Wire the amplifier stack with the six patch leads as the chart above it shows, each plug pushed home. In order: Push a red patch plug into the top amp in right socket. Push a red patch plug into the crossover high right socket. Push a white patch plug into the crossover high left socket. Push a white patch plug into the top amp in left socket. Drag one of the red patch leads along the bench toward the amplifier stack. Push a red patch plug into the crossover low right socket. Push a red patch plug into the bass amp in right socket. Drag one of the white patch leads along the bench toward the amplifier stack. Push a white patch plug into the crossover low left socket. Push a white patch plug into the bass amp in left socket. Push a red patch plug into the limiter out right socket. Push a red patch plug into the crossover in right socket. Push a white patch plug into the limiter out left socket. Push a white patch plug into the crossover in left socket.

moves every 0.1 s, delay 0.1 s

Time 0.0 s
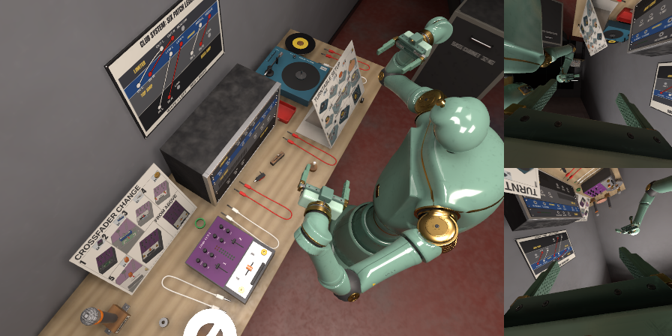C563 R620708461417519447552492415110e651768502 L554709350532527591408487536110e569754280

hold
B501504496
B505513487
B511526476
R498499497 L498501497 B516538464
L497501496 B520547455
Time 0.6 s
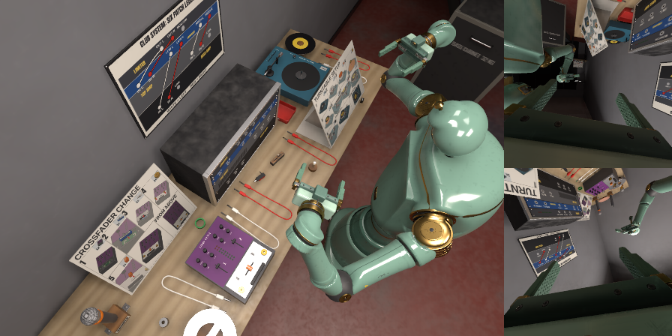C563 R619708453413519454545492411110e654768493 L544709349540527588411487544110e557754278

B522553449
R500500500 B524557446
B524556447
B523553449
B519545457
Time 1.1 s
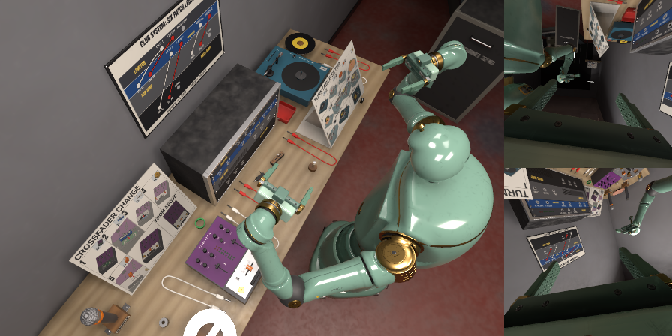C563 R616708437406519470529493405110e658768469 L524709347554527580420487559110e522754276

B515537465
B510525476
B505512489
hold
hold
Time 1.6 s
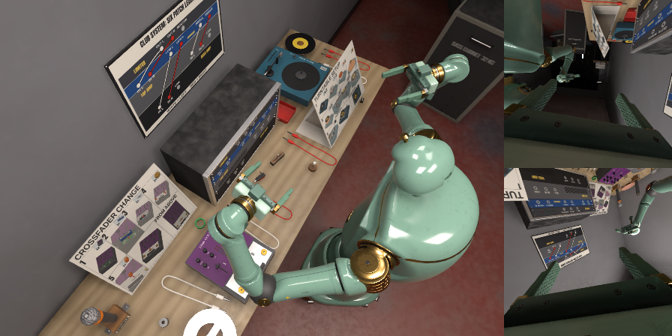C563 R614708432404519477522492403110e658768460 L516709349560527575425487565110e508754277

hold
hold
hold
hold
hold
